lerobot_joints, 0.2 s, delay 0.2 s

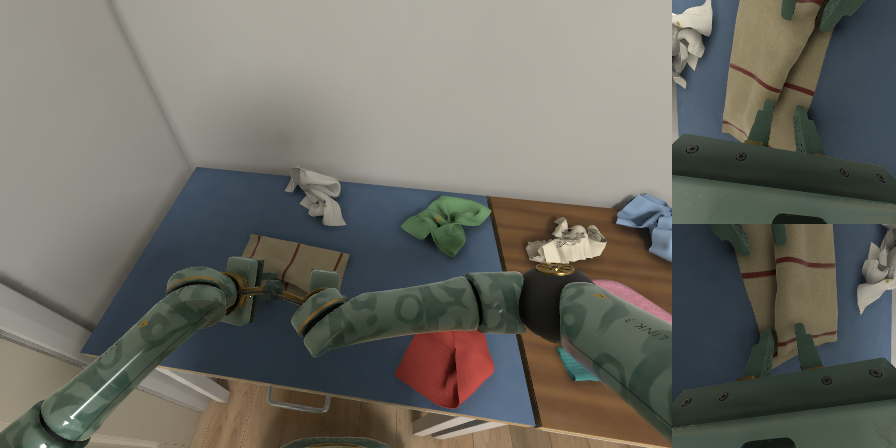R joints 55 10 -99 100 40 -98 47, 410 38 806, 59 11 -80, 81 -14 58, 27. L joints 9 30 -35 115 39 -74 -39, 428 139 805, 52 -29 -80, -81 13 -57, 26. Torso joints 354. Base. Head 0 52. Camera 135 0 1383, 62 0 -79, 0 -100 0
{"right_j1.pos": 55.5, "right_j2.pos": 10.5, "right_j3.pos": -98.8, "right_j4.pos": 99.9, "right_j5.pos": 39.9, "right_j6.pos": -97.5, "right_j7.pos": 46.5, "right_grip.pos": 25, "left_j1.pos": 8.9, "left_j2.pos": 29.6, "left_j3.pos": -34.6, "left_j4.pos": 115.1, "left_j5.pos": 38.7, "left_j6.pos": -74.5, "left_j7.pos": -39.2, "left_grip.pos": 23, "t1.pos": 353.6, "forward.pos": 0.0, "left.pos": 0.0, "turn_left.pos": 0.0, "pan.pos": 0.1, "tilt.pos": 52.0}

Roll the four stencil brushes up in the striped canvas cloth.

{"right_j1.pos": 55.3, "right_j2.pos": 10.5, "right_j3.pos": -98.8, "right_j4.pos": 100.2, "right_j5.pos": 39.8, "right_j6.pos": -97.9, "right_j7.pos": 46.7, "right_grip.pos": 25, "left_j1.pos": 8.6, "left_j2.pos": 29.7, "left_j3.pos": -34.5, "left_j4.pos": 115.5, "left_j5.pos": 38.5, "left_j6.pos": -74.5, "left_j7.pos": -39.0, "left_grip.pos": 23, "t1.pos": 353.4, "forward.pos": 0.0, "left.pos": -0.1, "turn_left.pos": 0.0, "pan.pos": 0.1, "tilt.pos": 52.0}
